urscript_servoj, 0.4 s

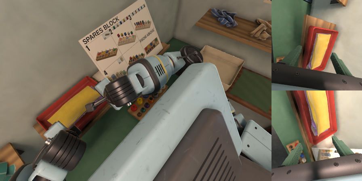R joints 121 29 -77 109 -107 98 -14, 506 -98 467, 61 0 -79, 79 1 61, 85. L joints 121 29 -76 110 73 -99 -12, 500 96 467, 62 0 -79, 79 1 62, 85. Torso joints 487. Base. Camera 195 27 969, 38 -38 -84, -76 -64 -6
servoj([2.1181, 0.5072, -1.3416, 1.8945, -1.8639, 1.7072, -0.2486]) # right
rq_move(57) # right
servoj([2.1075, 0.5022, -1.3241, 1.9150, 1.2667, -1.7297, -0.2145]) # left
rq_move(59) # left
set_torso([0.487])
set_base([0.000, 0.000, 0.0000])

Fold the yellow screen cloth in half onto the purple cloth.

servoj([2.1905, 0.5135, -1.3319, 1.9466, -1.7429, 1.7494, -0.1894]) # right
rq_move(0) # right
servoj([2.2023, 0.5149, -1.3412, 1.9707, 1.3958, -1.7513, -0.1498]) # left
rq_move(0) # left
